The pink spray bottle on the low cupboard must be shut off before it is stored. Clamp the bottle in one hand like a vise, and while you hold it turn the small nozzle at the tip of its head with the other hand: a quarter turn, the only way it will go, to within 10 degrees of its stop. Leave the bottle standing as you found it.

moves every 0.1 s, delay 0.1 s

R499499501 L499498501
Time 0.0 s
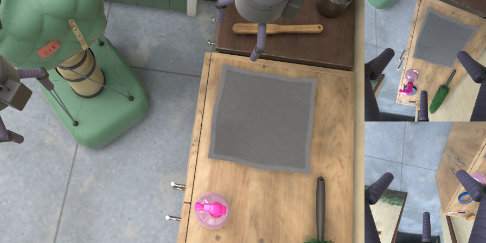C575 R437634298500600500581500559102e362562343 L537642338500600500581500559102e485575409

R502504498498498498500 L498504496499504498500
R508512492495494496500 L497513489497510495500
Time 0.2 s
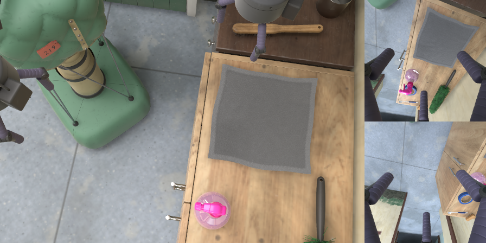C575 R437634298500600500581500559102e362562343 L537642338500600500581500559102e485575409

R516523485490489492500 L496525479494518491500
R523534478485484489500 L495536469492525487500
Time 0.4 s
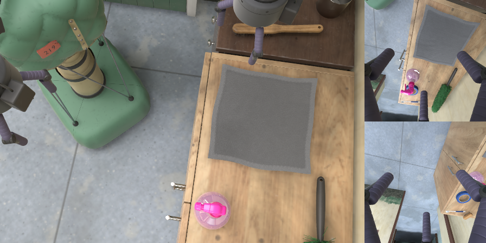C575 R438636296502600497579500562102e362562343 L537644336503600498584499554102e485575409

R529542474482480486500 L494543463490531484500
R532545471480477484493 L494546460489534483500
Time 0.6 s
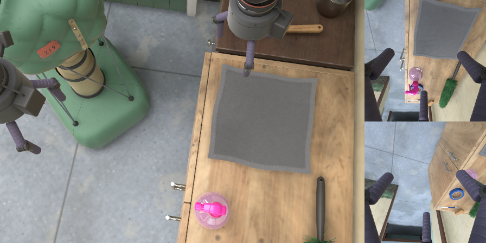C575 R442642292509599490573501568102e363562342 L536651331509599493590495542102e485575408

R534545471480476483500 L494545459487535482500
R535545472479475482487 L493544458486535482500
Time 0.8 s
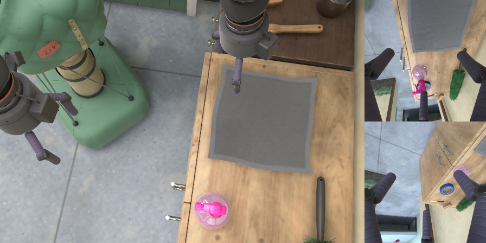C575 R447649288518597481564503577095e363563341 L536658325516598485596488525102e484575408

R536544472479474481500 L493543458485535482500
R536542473480474480482 L493542458485535481500
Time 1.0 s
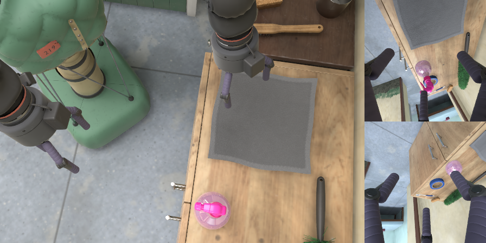C575 R453657283530592474554506584083e364565339 L535665318521594475598480508102e484576407

R537540474480474479500 L494540459484534481500
R536539476481475478482 L493539459483534481500
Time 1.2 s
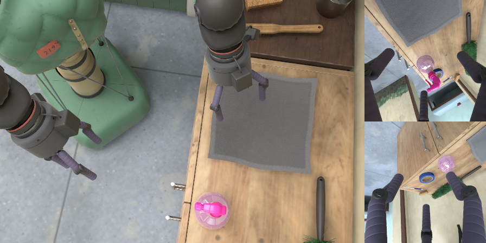C575 R459664278543585470542511590071e366567336 L534672311524590463595471491102e485578405

R534535478481476478500 L494536461482532482500
R531530480482479478500 L494533464482529482500
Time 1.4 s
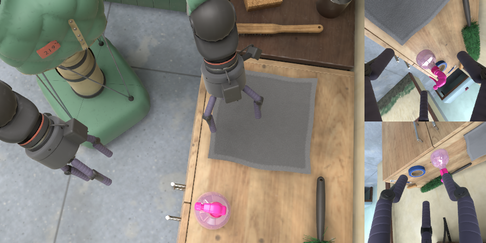C575 R465670274556576468531516594058e369570331 L533679304525584451589460477102e486581403

R529526482483481478488 L496530467482526482500
R528524484483482477500 L495528466480525481500
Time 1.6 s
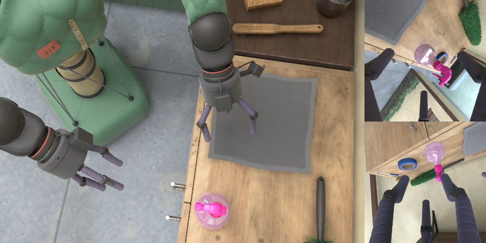C575 R470675271568566469522522595056e372575325 L532684299523576439580450468102e489584401

R529523484482482475489 L494528465478525481500
R528523485482482473500 L494528464475525480500
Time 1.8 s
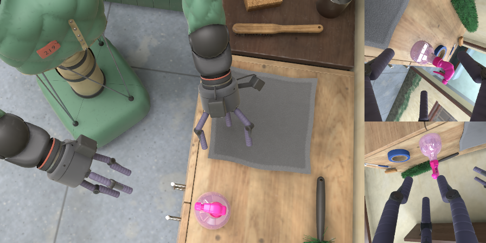C575 R474679268578555470516528595044e374580319 L532689293522567429570439464102e492588398

R528520486481483471500 L495527465473524479500
R525518488480485470500 L495524466471522477500
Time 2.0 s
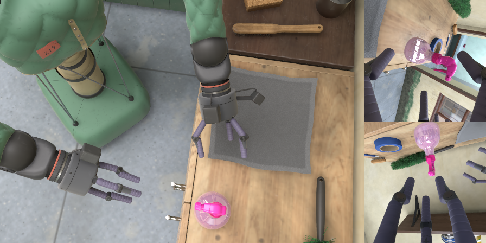C575 R479683265588540474511536593040e377588313 L531693287517555418558427463102e496595394

R522514490480487471500 L495520470471518477500
R517511493483490475500 L496515477475514480500
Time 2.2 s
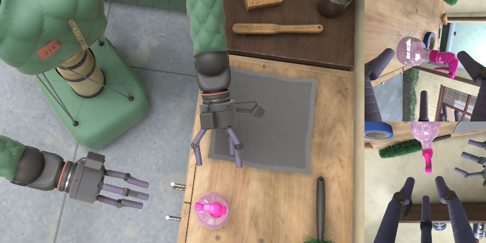C575 R484686263595523478510544589040e381598306 L530698281512540409544416469102e500604391

R512507496487493481500 L497510484480509485500
R506503498492496488500 L498505491487506491500
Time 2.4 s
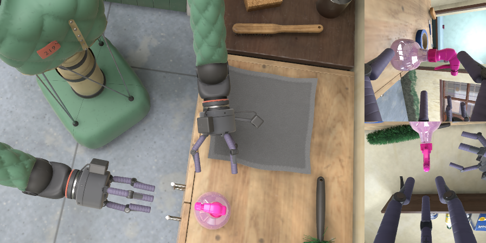C575 R487688261598509482511551585040e384609301 L530700277509526404533408478102e503613387

hold
L499499500497501498500
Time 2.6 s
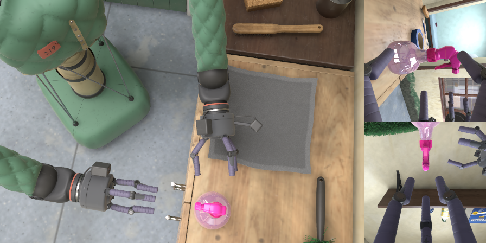C575 R488689261599502484513554583040e385615299 L529701276507519402528405484102e504619386

hold
hold
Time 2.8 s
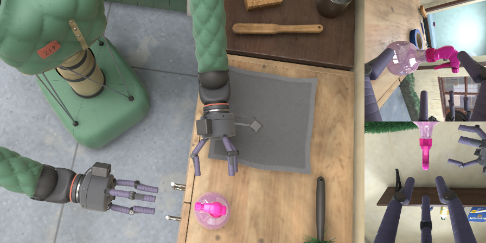C575 R488688261599500484513554583040e386616299 L529701276506517402527405485102e505621385

hold
hold
hold
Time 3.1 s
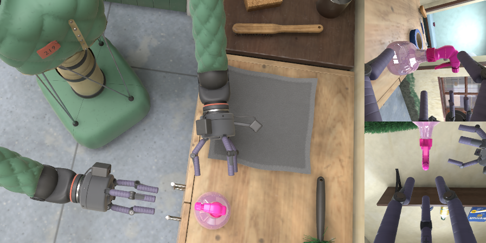C575 R488689261599500484513554583040e386616298 L529702276507517402527405485102e505621385

R499497501 L499497500
L499496500
hold
R499497501
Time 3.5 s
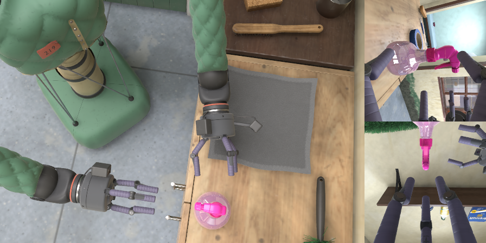C575 R488688261599500484513554583040e386616299 L529701276507517402527405485102e505621385

hold
hold
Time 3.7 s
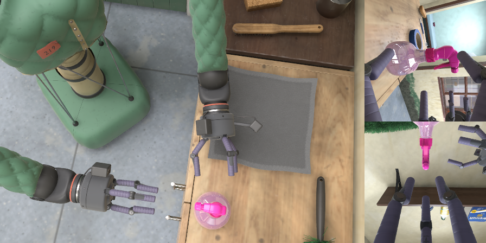C575 R488688261599500484513554583040e386616299 L529701276507517402527405485102e505621385

hold
R504498501 L501501489
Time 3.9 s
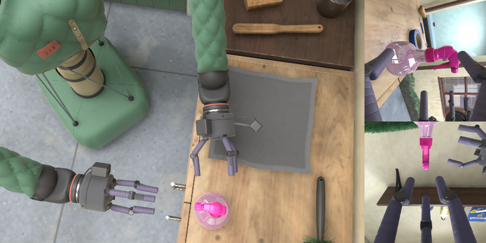C575 R488688261599500484513554583040e386616299 L529701276507517402527405485102e505621385

R509498500 L503503476
R516499499 L504506462
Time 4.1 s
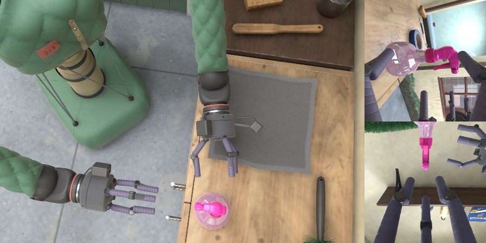C575 R488688261599500484513554583040e386616299 L529701274507517402527405485102e505621385

R521499498 L505507456
R524498498 L503506457
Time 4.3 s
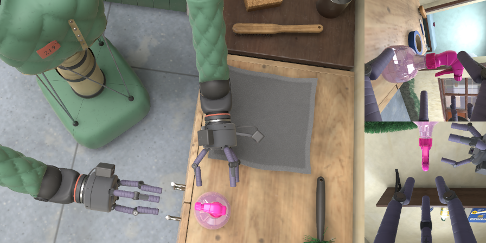C575 R491688261599500484513554583040e387616299 L530703268506517402527405485102e504624382

R524497498499500499500 L502505461500499500488
R524498498 L499504470
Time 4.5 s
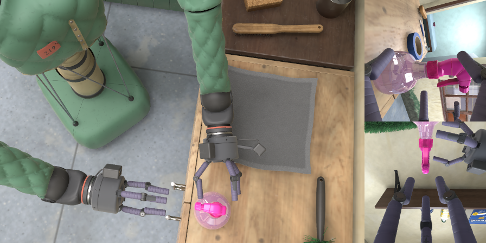C575 R495688260599500484513554583040e390617299 L531704261506517402527405485102e502629377

R524498498 L496503477500500500470
R521499498 L495502486
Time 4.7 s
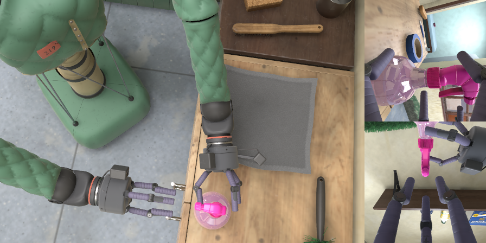C575 R499688260599500485513555583040e392619299 L531705256507517402527405485102e501632374

R516498498 L494501492
R510498500 L494501496
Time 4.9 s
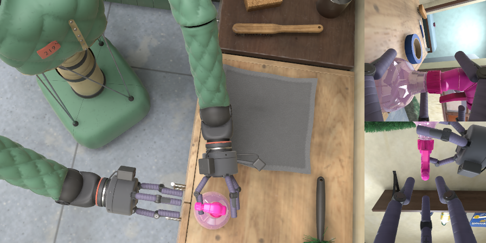C575 R502688259599499485513555583040e395620300 L530706253506517402527405485090e500634372

hold
hold
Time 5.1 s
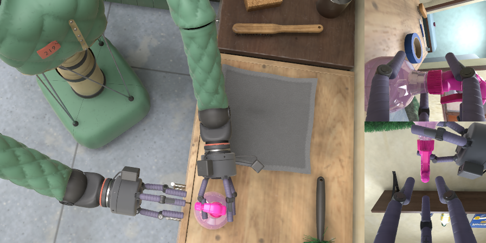C575 R504688259599499484513555583040e396621300 L529706252506517402527405485072e499635371

L499498501500500500460
L499498501500500500460
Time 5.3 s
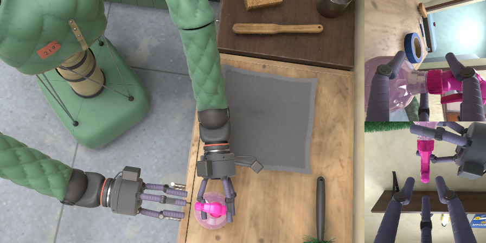C575 R504688259599499484513555583040e397621300 L529706252506517402527405485070e499635371

L499498501500500500460
L499499501500500499460
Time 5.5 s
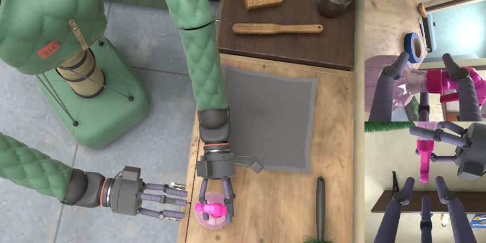C575 R504688259599499484513555583040e397621300 L529706252506517402528405485061e499635371

L500500501500499499460
L500500501500499499460
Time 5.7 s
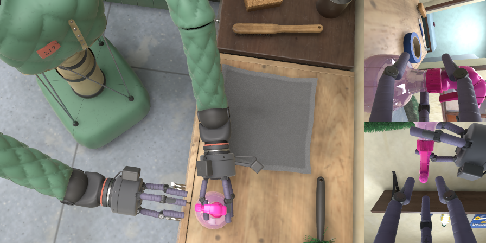C575 R504688259599499484513555583040e397621300 L529706252506517402528405485059e499635371

L500500501501499499460
hold
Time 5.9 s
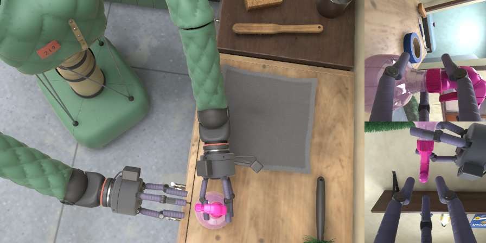C575 R504688259599499484513555583040e397621300 L529706252507517402528405486059e499635371

hold
L500500501500500499500
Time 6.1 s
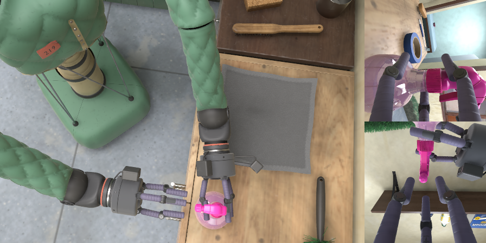C575 R504688259599499484513555583040e397621300 L529706252507517402528405485059e499634371

hold
hold
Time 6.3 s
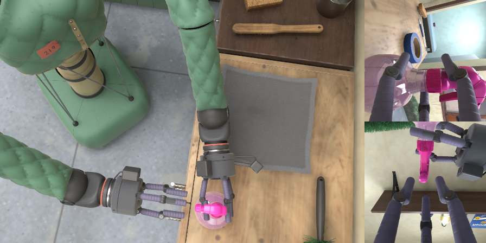C575 R504688259599499484513555583040e397621300 L529706252507517402528405485058e499634371

hold
hold
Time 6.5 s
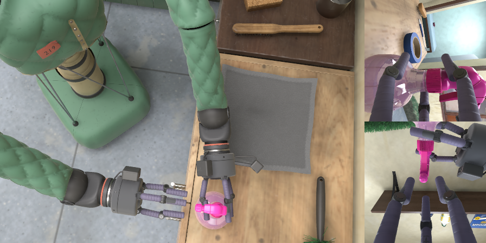C575 R504688259599499484513555583040e397621300 L529706252506517402528405485058e499635371

hold
hold
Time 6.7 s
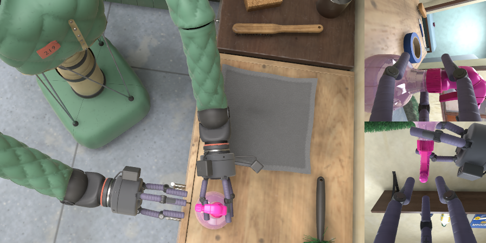C575 R504688259599499484513555583040e397621300 L529706252506517402528405485058e499635371

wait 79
R508498497500497500496
R516498494500495500500
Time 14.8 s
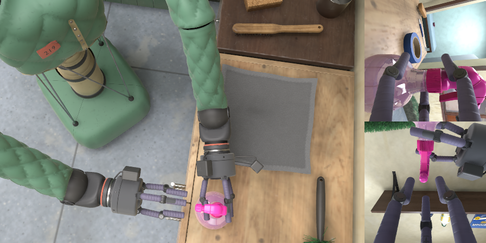C575 R504688259599499484513555583040e397621300 L529706252506517402528405485058e499635371

R522498493500495500500
R522498496
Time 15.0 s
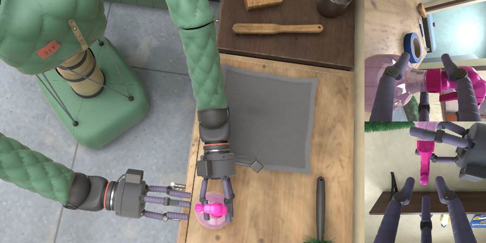C575 R507688258599499488511555583038e398623300 L529706252506517402528405485058e499635371

R517498498500498500494
R511498500
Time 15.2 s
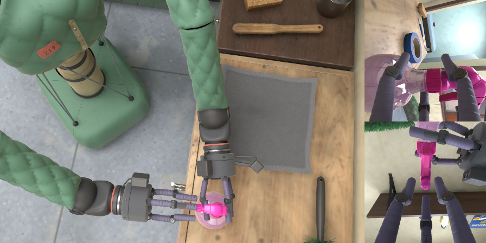C575 R511688257599499489509555583034e400625300 L529706252506517402528405485058e499635371

R506498500
hold
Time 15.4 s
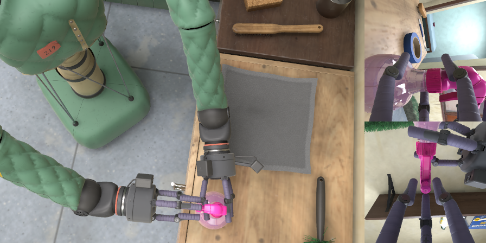C575 R513688256600499490509555583030e401626300 L529706252506517402528405485058e499635371

hold
R499498501500501500470
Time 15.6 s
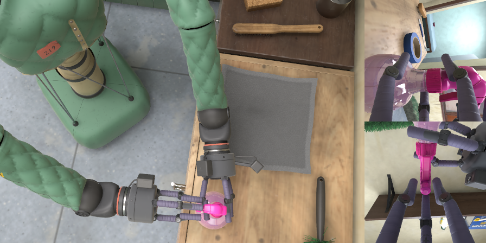C575 R513688256600499490509555583030e402627300 L529706252506517402528405485058e499635371

hold
hold
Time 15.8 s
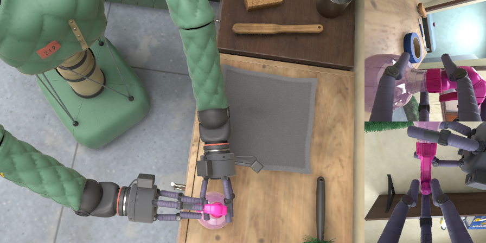C575 R513688256599499490509555583017e402627300 L529706252506517402528405485058e499635371

hold
R499498500503500499500
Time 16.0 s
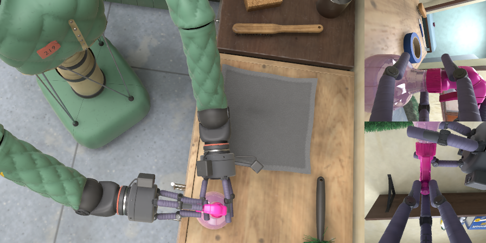C575 R513688257599500489509555583016e402627300 L529706252506517402528405485058e499635371

R499498500515500498500
R499498500530500497500
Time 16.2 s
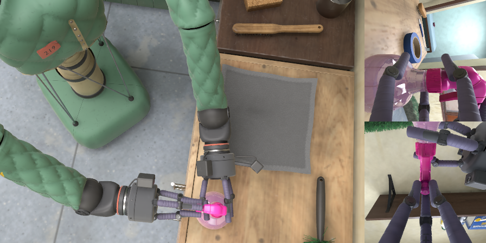C575 R513688256599499490509553584016e402627300 L529706252506517402528405485058e499635371

R499498501546500496500
R499498501557499495500
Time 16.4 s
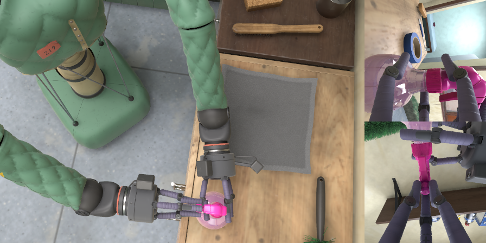C575 R513688256599499490510538592016e402627300 L529706252506517402528405485058e499635371

R499498501564499494500
R499498501567499493500
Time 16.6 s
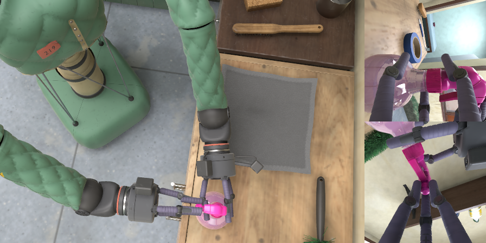C575 R513688256599500490510507599016e402626300 L529706252506517402528405485058e499635371

R499498501567500493500
R499498501564500494500
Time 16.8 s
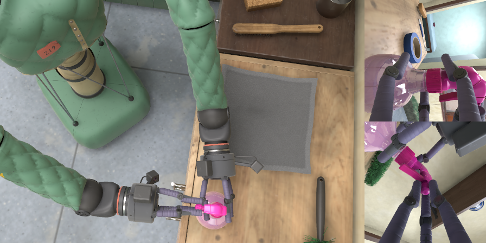C575 R513688256599499490509471595016e402627300 L529706252506517402528405485058e499634371

R499498501555500495500
R499498501545500496500
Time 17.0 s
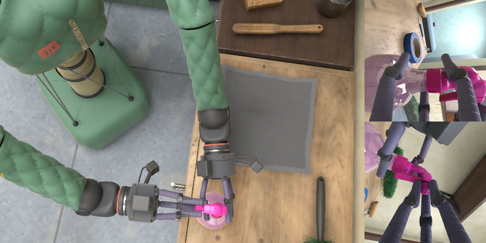C575 R513688256599499490508440579016e402626300 L529706252506517402528405485058e499635371

R499498500529500497500
hold
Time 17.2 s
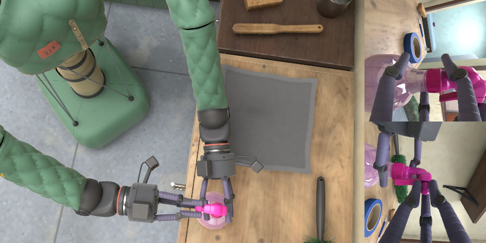C575 R513688257599499490506422563016e402626300 L529706252506517402528405485058e499635371

hold
hold
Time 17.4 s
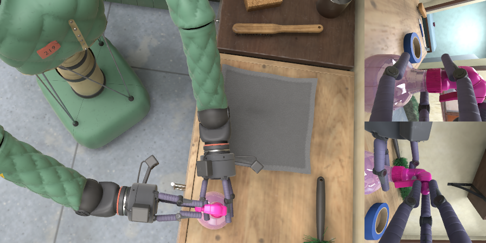C575 R513688256599499490505418557016e402626300 L529706252506517402528405485058e499635371

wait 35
R499498501500500500540 L500500502500500499540
R499498501500500500540 L500500502500500499540
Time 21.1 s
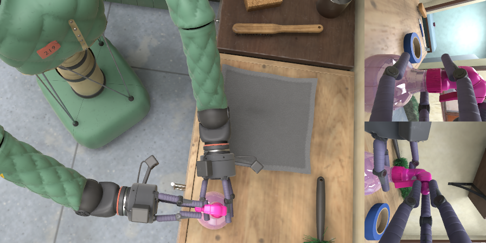C575 R513688256599499490505417556016e402626300 L529706252506517402528405485058e499634371

R499498501500500500540 L500500502500500499540
R499499501500500500540 L500500502500500499540
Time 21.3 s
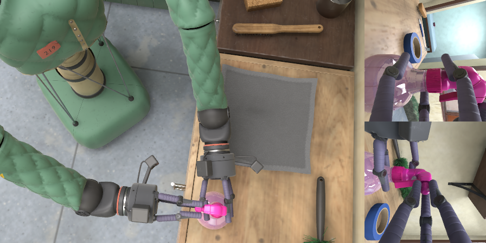C575 R513688256599499490505417556018e402626300 L529706252506517402528405485058e499634371

R499499502500500500529 L499500501501500499540
L498499501500500499533
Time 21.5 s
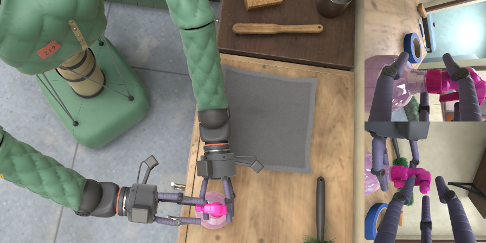C575 R513688256599499490505417556049e402626300 L529706252507517402528405485069e499635371

hold
R499498501 L499498501
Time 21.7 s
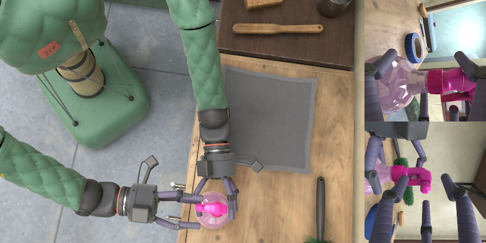C575 R513688256599499490505417556060e402626300 L529706252507518402527405485099e499635371

R497499501500500500510 L500497502
R488499502 L503495507
